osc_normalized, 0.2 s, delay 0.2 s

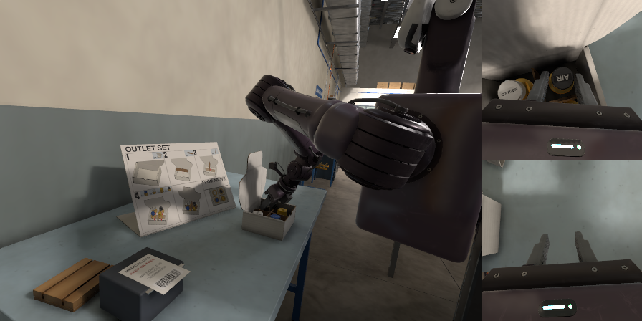R 556 -348 134, 41 25 -88, 50 -87 -1, 42. L 514 -98 55, 59 0 -81, 1 -100 0, 42. Base. Camera -33 621 391, 69 -70 -18, -70 -71 8

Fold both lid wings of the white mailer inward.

[0.059, 0.221, 0.172, -0.045, 0.042, 0.246, 0.52, -0.102, 0.165, 0.173, -0.001, 0.014, -0.099, 0.52, 0.000, 0.000, 0.000]
